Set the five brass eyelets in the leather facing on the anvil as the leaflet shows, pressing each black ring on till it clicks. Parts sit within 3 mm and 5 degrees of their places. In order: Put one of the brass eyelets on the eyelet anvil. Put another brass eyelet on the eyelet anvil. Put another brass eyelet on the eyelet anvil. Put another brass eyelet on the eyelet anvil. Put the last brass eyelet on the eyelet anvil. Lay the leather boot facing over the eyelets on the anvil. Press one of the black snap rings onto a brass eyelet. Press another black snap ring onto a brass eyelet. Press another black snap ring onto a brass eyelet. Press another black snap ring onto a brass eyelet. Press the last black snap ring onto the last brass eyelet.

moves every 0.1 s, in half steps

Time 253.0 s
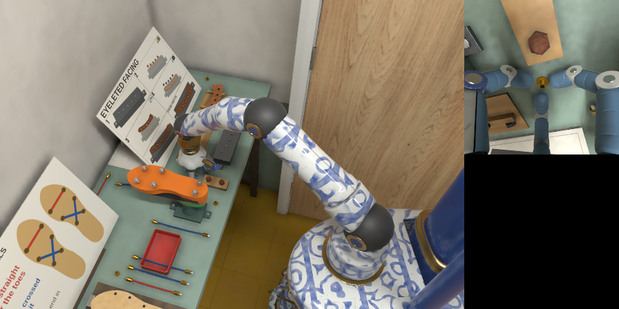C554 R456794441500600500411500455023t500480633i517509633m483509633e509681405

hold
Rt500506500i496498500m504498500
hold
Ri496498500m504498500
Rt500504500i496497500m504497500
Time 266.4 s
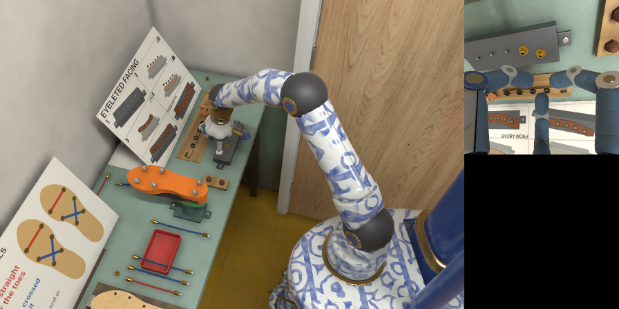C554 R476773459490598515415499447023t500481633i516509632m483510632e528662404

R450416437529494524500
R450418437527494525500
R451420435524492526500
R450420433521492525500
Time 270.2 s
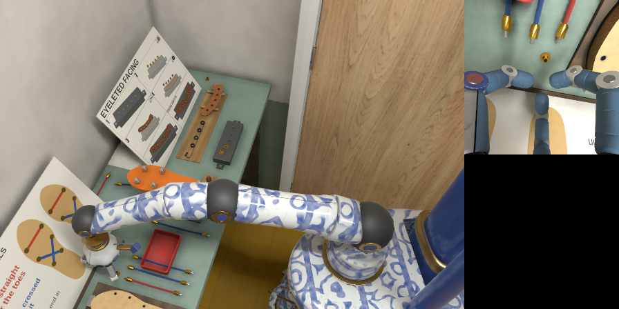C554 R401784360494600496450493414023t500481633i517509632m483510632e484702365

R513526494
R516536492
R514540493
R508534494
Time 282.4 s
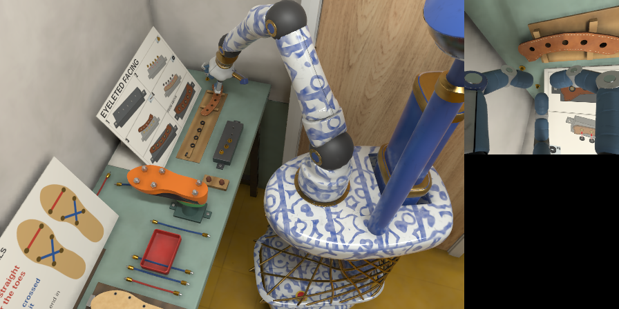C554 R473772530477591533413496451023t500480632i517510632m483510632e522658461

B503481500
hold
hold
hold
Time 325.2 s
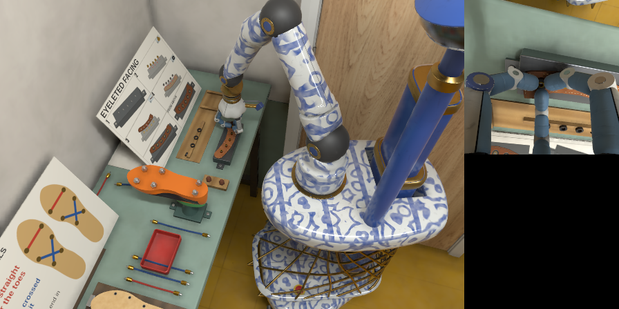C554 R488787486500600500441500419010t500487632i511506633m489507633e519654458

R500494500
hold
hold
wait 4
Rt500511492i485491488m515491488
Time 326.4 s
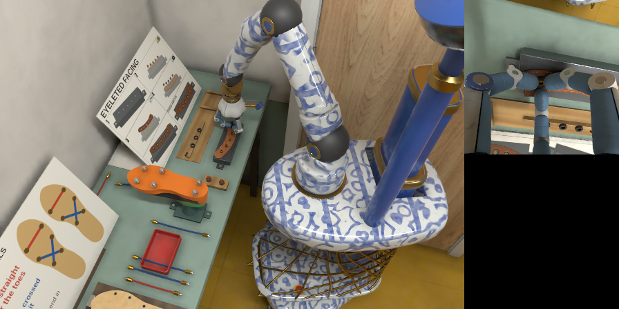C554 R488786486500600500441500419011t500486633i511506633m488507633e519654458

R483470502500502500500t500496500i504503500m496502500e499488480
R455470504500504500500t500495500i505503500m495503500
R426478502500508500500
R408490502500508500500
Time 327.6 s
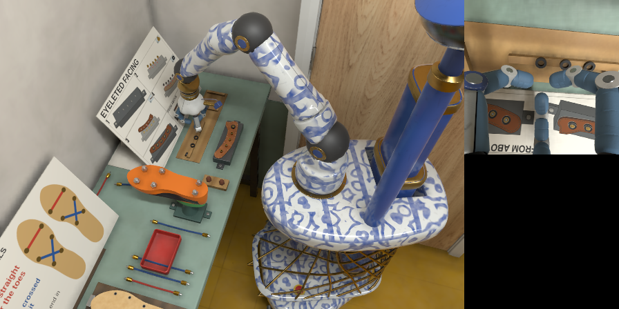C554 R455783487500600500433500426023t500481633i516509633m483510633e503663456

hold
R511516499
R520534499
R518540500
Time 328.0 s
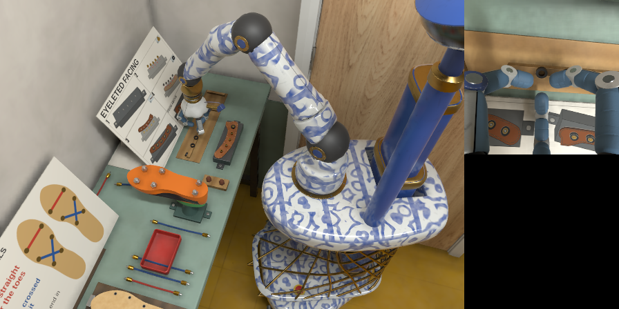C554 R457786487500600500433500425023t500481633i516509633m483510633e503664457

R509532500
R504520498
hold
hold
hold
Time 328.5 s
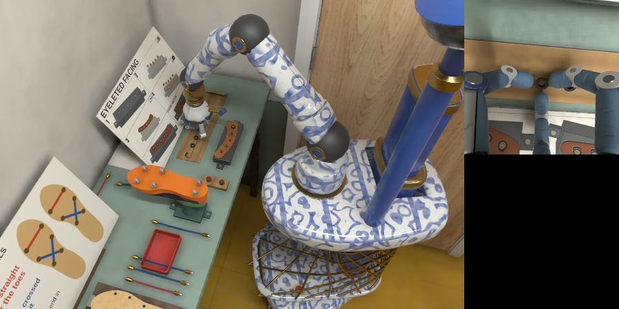C554 R458791487500600500433500426023t500481633i516509633m483510633e501666458

hold
Rt500504500i497498500m503498500
Rt500506500i495497500m505497500
hold
Rt500505500i495497500m505497500
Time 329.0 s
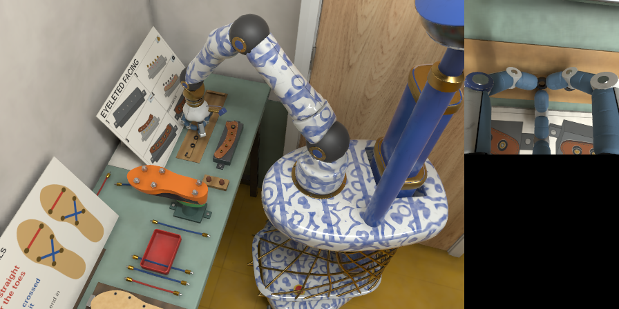C554 R458791487500600500433500426014t500486633i513507633m487508633e501666458

Rt500504500i495497500m505497500
Rt500504500i495497500m505497500
Rt500500499i498499498m502499498
Rt500503497i495497495m505497495
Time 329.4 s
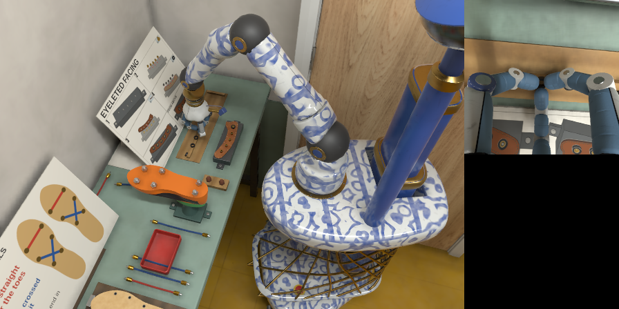C554 R458791487500600500433500426009t500487633i511506634m488506634e502665458

Rt500505495i493496493m508496493
Ri492496494
R502498499
R508484498
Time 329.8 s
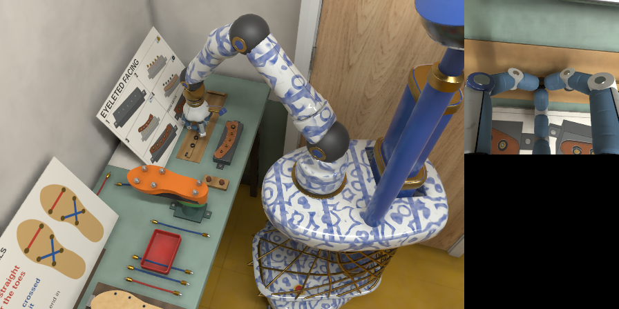C554 R458791487500600500433500426010t500487633i511506633m488506633e502665458

R518468496
R541460489
R565462482
R582464476
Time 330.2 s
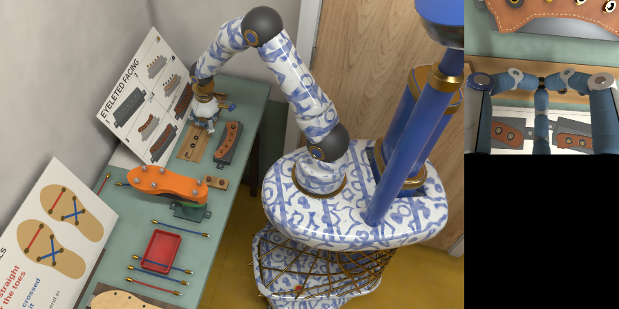C554 R468783484500600501433500426010t500487633i511506633m488506633e509658455

R588470475
R584478475
R574488478
R552500484
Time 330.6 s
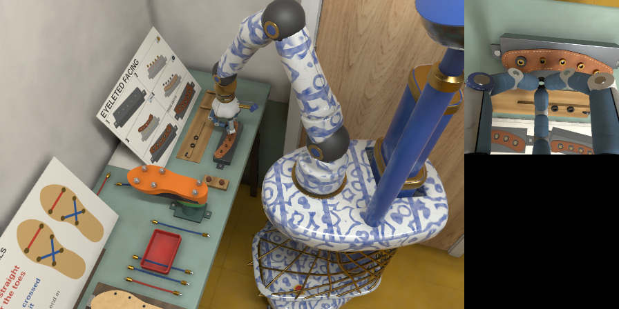C554 R484779480499600501433500426010t500487633i511506633m488506633e520650450

R530510492
R513510498
hold
hold
hold
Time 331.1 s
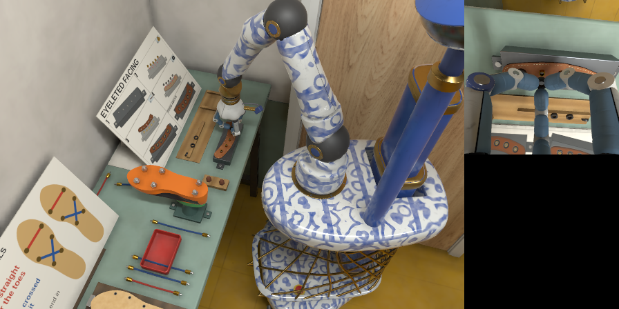C554 R487780479500600500433500426010t500487633i511506633m488506633e521649450

R497516499
R497530499
R497530499
R500520500
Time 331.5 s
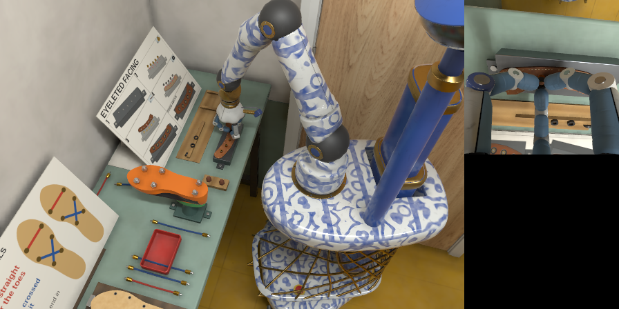C554 R487785479500600500433500426010t500487633i511506633m488506633e518652452

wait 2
R500500500
hold
R500502500t500507496i490494492m511495492
R500508500t500511492i484490486m517491486
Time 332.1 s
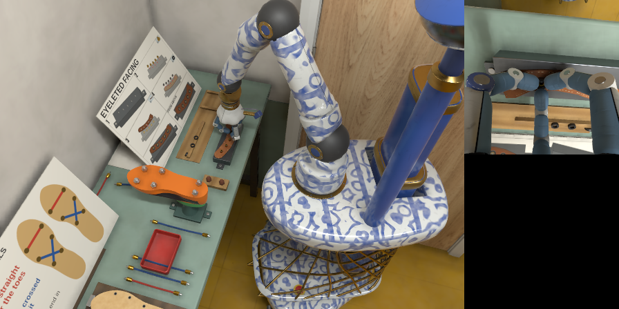C554 R487786479500600500433500426010t500487633i511506633m488506633e517652453

R500514500t500515488i479488480m522488480
R500520500
R500526500t500516488
R500526500
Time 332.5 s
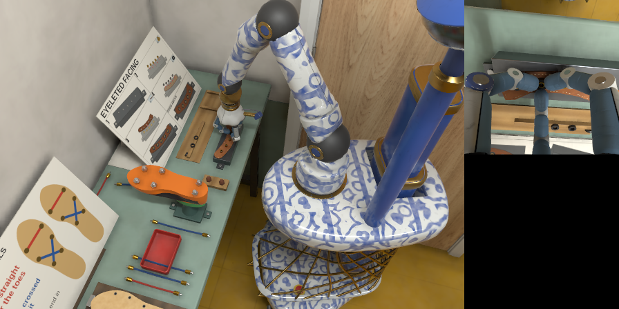C554 R487787479500600501433500426010t500487631i511506632m488506632e516653454

R500522500
R500510500
R500500500
R500496500
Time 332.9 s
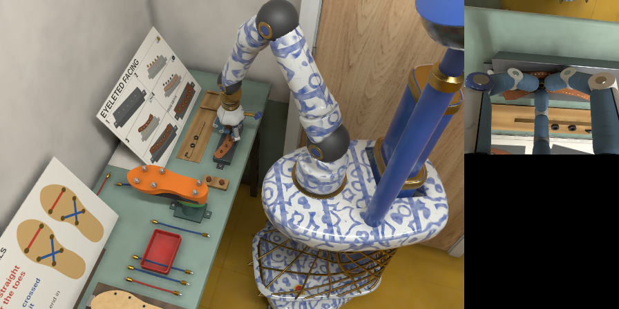C554 R487787479500600501433500426010t500488632i511506632m488507633e517653453

R500494500
R500494500
hold
hold
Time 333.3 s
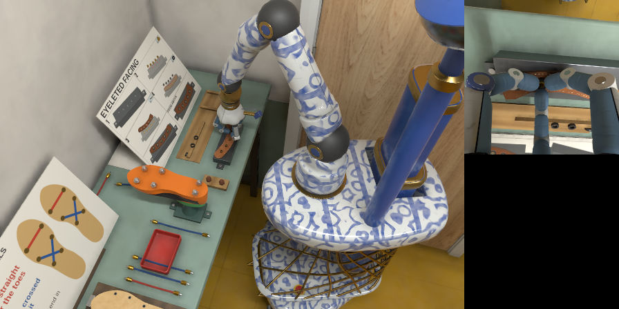C554 R487786479500600500433500426010t500488632i511506633m488507633e517652453

hold
hold
hold
Rt500513491i482490485m518490485
R500502500t500505497i493496495m508496495
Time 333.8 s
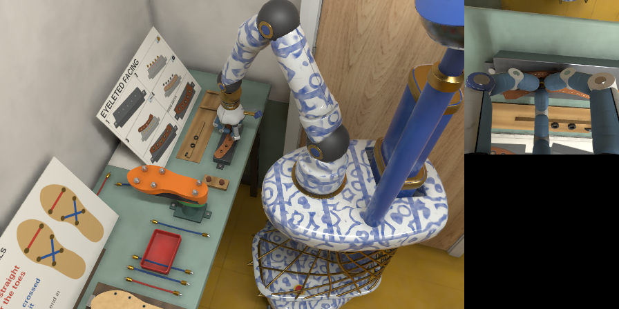C554 R487786479500600500433500426010t500488632i511506633m488507633e517652453

Rt500499500i501500500m499500500
R497498499t500498500i501501500m499501500
R491484500t500497500i502501500m498501500
R480470501t500496500i503502500m497502500
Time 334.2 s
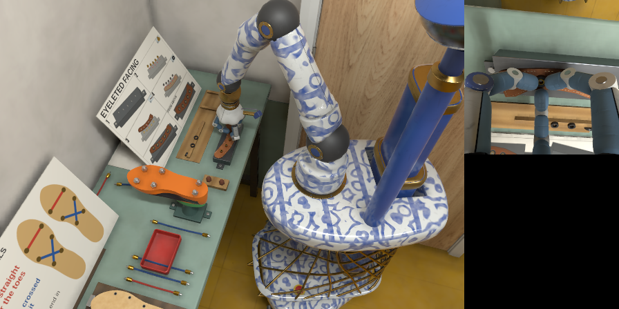C554 R486785479500600500433500426012t500486632i512507633m488507633e518652453

R453470500500498500500t500495500i505503500m495503500
R425478501t500496500
R405490501500498500500t500497500
R401498501500496500500
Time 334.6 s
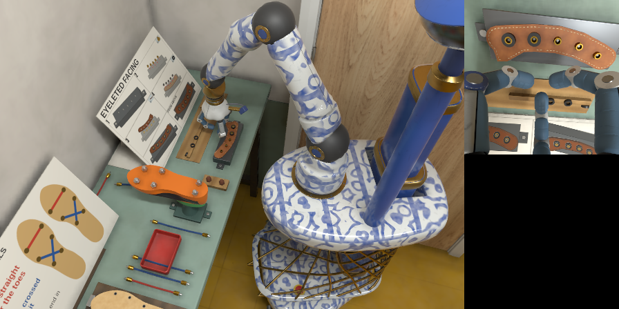C554 R475781479500600500434500425021t500481632i516509633m484509633e513653451

R406504499m500500499
R415510499
R436512500
R458510500501498502500
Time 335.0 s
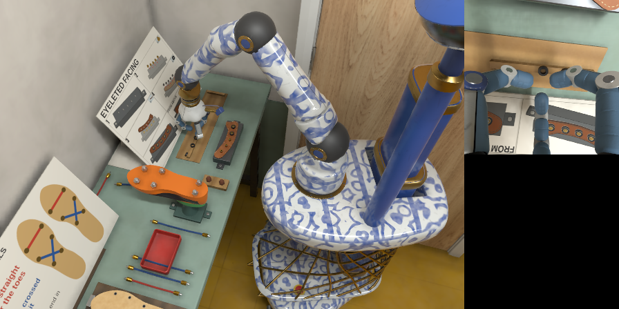C554 R455782479501600500435501424023t500481632i517510633m483510632e504660452

R479504501
hold
hold
hold
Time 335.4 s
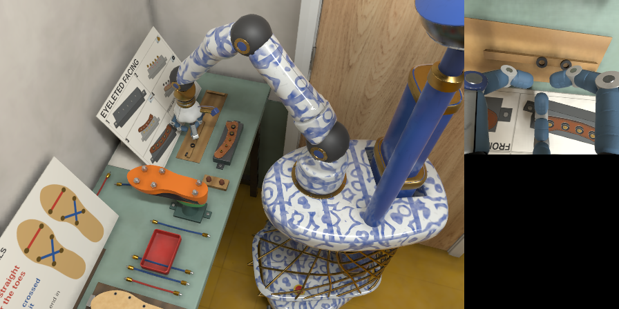C554 R452783479500600501436501423023t500481632i517510633m483510632e502661452

R500500500
R502504499
R511518499
R519534498
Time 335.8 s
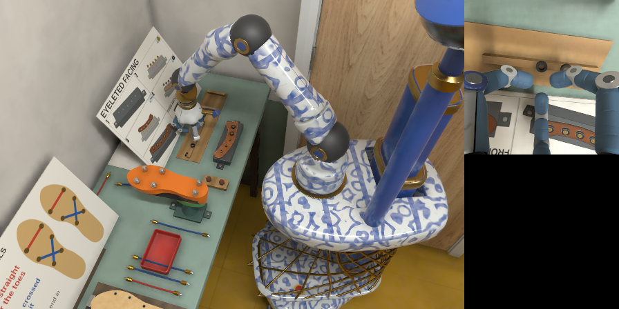C554 R453784479500600501436501423023t500481632i517510633m483510632e502662452

R517538498
R508534498
R503520501
hold
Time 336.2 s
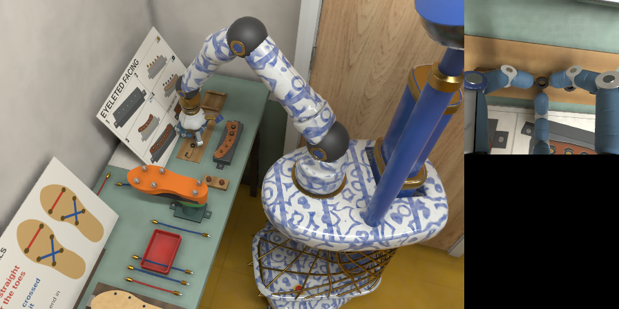C554 R455791479500600501436501423023t500481632i517510633m483510632e500664454

hold
hold
Rt500503500i497498499m502499500
Rt500505500i495497499m504498500
Ri495497500
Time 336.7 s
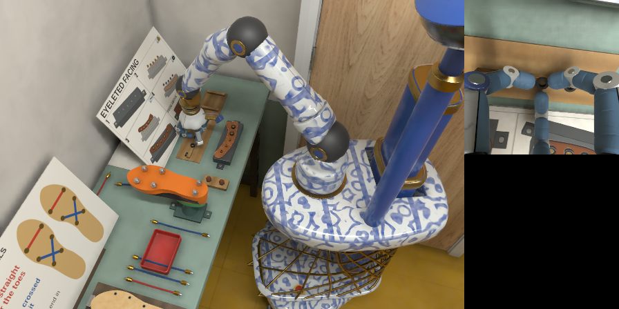C554 R455791479500600501436501423017t500484632i514508632m485508632e500664454

Rt500504500i496498500m504498500
Rt500504500i496498500m504498500
Rt500504500i496497500m504498500
Rt500504500i496497500m504498500
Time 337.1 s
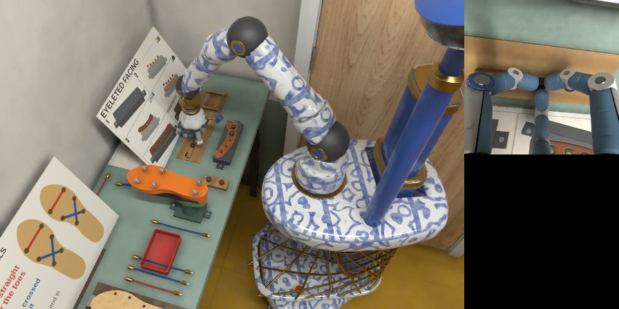C554 R455791479500600501436501423010t500487633i511506633m488507633e500664454

Rt500501499i498499498m502499498
Rt500503497i495498496m505497496
R500502500t500505495i493497493m508495493
R502498499
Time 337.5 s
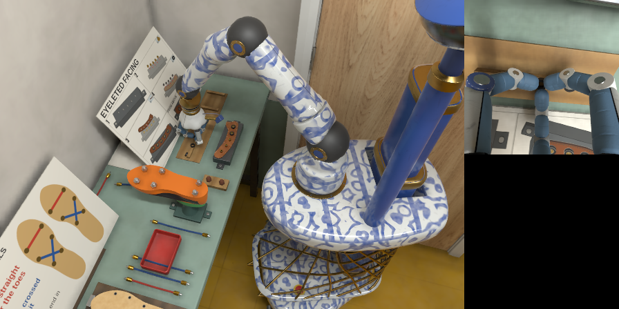C554 R455791479500600501436501423010t500487633i510506633m488507633e500664454

R508484498498502501500
R518470496i493497495
R542460491500506500500
R566460484500512500500t500505497
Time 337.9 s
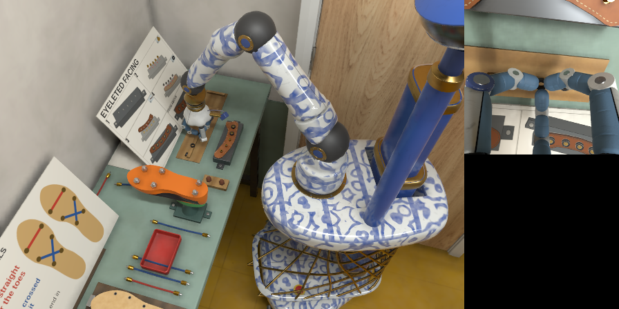C554 R461785477500600500433500425010t500487632i510506632m488507633e505660453

R584462482500516500500
R589468482499516498500
R586478481499514498500
R578488482499512498500
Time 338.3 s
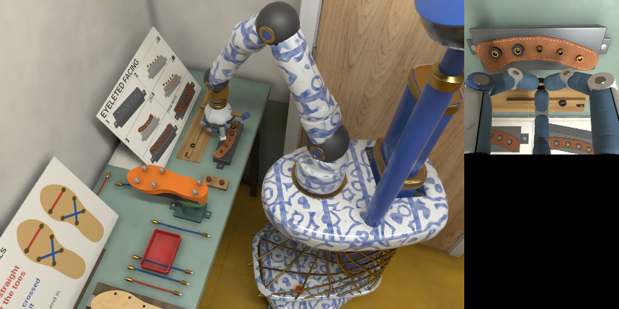C554 R479779473499600500426500433010t500487633i510506632m488507633e517650447

R556500487499508498500
R528510493499504498500
R511510499499502498500
R504504500
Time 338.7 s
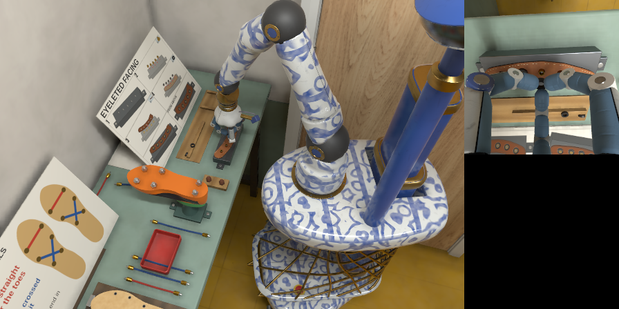C554 R485780472500600500424500435010t500487633i510506632m488507633e520649446

hold
hold
R497516499
R499532498
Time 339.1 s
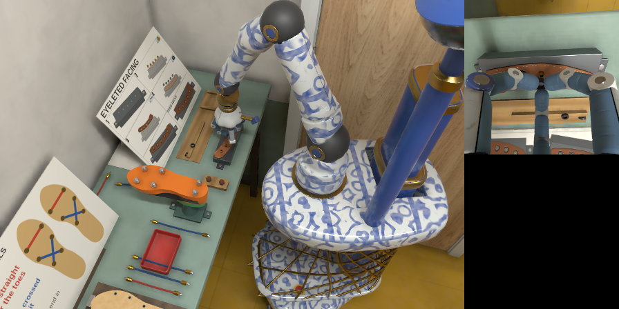C554 R485782472500600500424500436010t500487633i510506632m488507633e519649447

R499532498
R500522500
hold
hold
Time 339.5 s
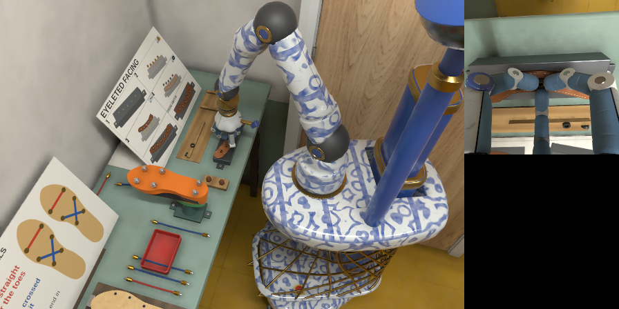C554 R485787472500600500424500436010t500487633i510506632m488507633e515652450

hold
R500508500t500506495i491496494m510493491
R500516500t500511491i485493488m516490485
R500520500t500515488i480490483m521487480
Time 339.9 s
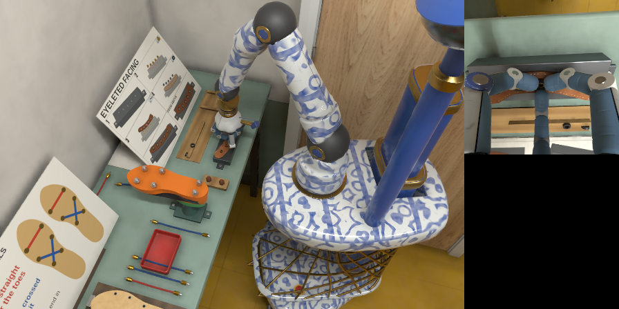C554 R485787472500600500424500436010t500487631i511506631m488507632e515652450

R500526500m521487481
Ri480488483m521488483
hold
R500510500t500516490
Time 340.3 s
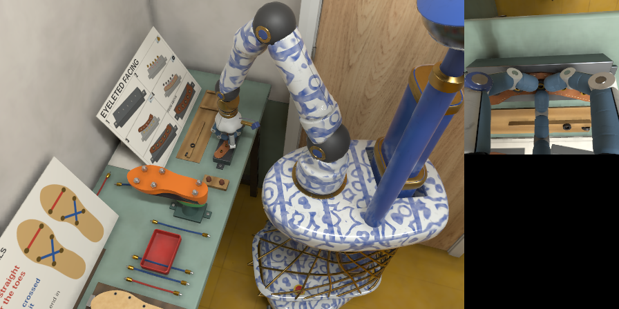C554 R485788472500600501424500436010t500487631i511506631m488507631e515652450

R500500500
R500496500
R500494500
R500494500i479488481m521488481
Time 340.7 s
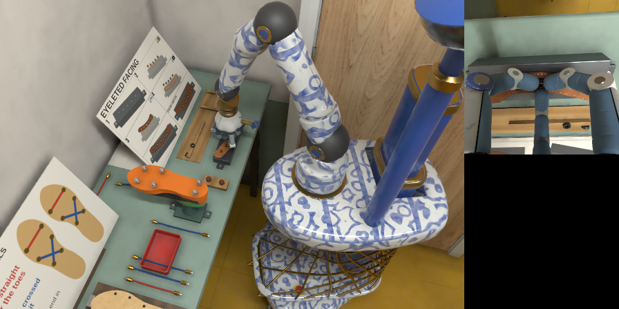C554 R485787472500600500424500436010t500487632i510506632m488507633e515652450

hold
hold
hold
R500502500t500508494i489494491m512493491
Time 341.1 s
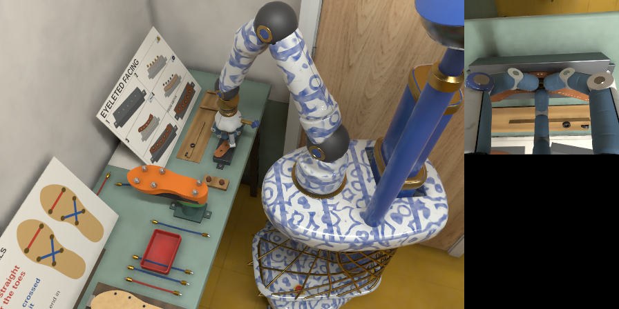C554 R485786472500600500424500436010t500487633i510506632m488507633e516652449

R500504500t500500499i499500500m501500500
Rt500499500i501500500m499500500
R498498501t500498500i502501500m498501500
R491482500t500497500m497502500
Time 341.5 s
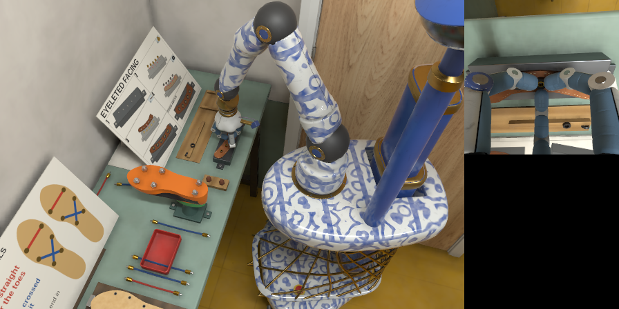C554 R485786472500600500424500436012t500486632i511506633m487507633e515652450

R480468501500502500500t500494500i506504500m495503500
R453468498500508500500e491496476
R424478499500512500500
R403490498500512500500
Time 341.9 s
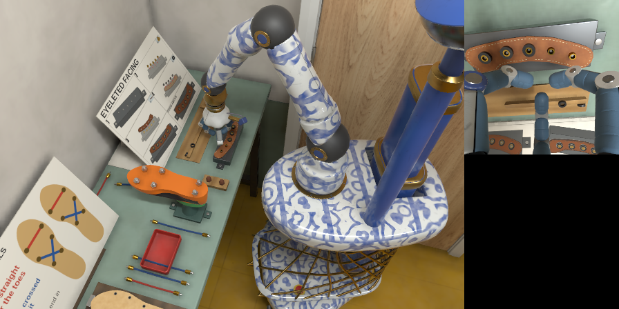C554 R473781472500600500420500440022t500481632i516509633m483510633e514651446

R400498499500512500500
R404504499501512502500
R413510500501512502500
R436512500501508502500
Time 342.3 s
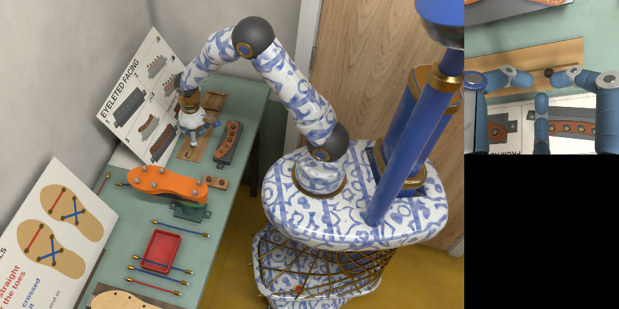C554 R454782471501600500415501447023t500480632i517510633m483510633e503658445

R457510498501506502500
R479506499
hold
hold
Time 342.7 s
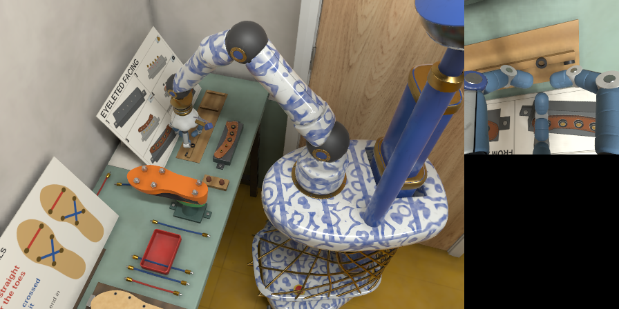C554 R450783471500600501414500449023t500480632i517510633m483510633e499661445

hold
hold
R509516496
R516534492
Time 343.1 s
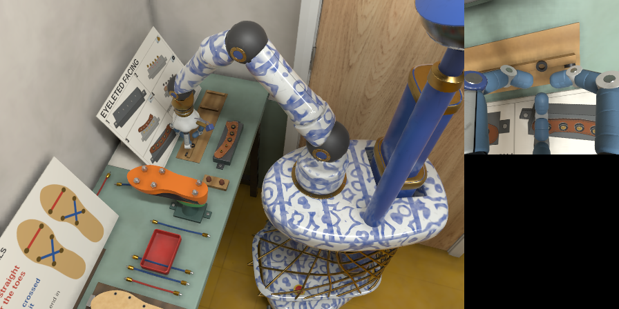C554 R451785471500600501414500448023t500480632i517510633m483510633e499661445

R514540493
R507532497
R504518498
R502508499
